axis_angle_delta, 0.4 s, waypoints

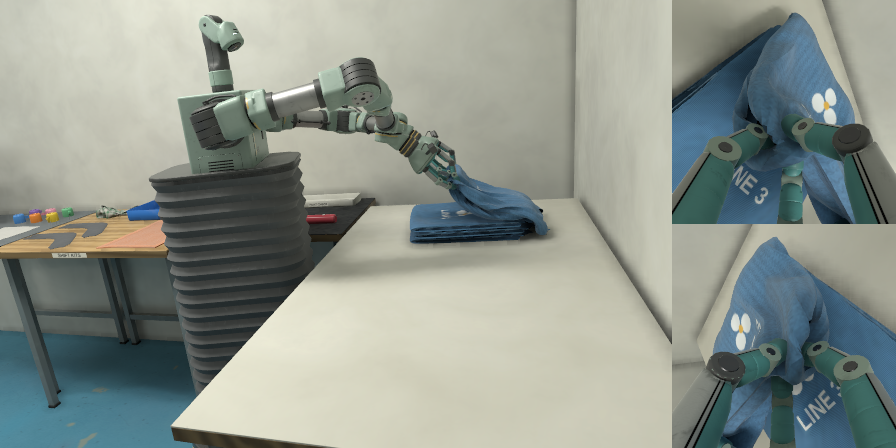R 658 -25 178, 73 -12 -67, -66 11 -74, 7, tips 0 -3 147, 5 13 148, -16 7 142. L 690 146 178, 73 -14 -67, 66 -12 74, 10, tips 0 6 146, -2 -11 146, -22 -4 142. Base. Camera 385 -1410 471, -6 96 -27, 99 3 -12

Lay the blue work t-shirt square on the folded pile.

right position: -7.3 1.0 -6.7; rotation: 0.18 0.98 -0.06 8.8; gripper: 2.1; thumb: 0.0 2.6 -1.8; index: -3.1 -2.8 -2.9; middle: 1.7 -0.8 -1.0
left position: -7.3 1.5 -6.6; rotation: 0.18 0.98 0.02 9.3; gripper: 1.7; thumb: 0.0 -2.2 -1.5; index: -2.5 2.7 -2.7; middle: 2.3 0.5 -1.1
base: 0.0 0.0 0.0
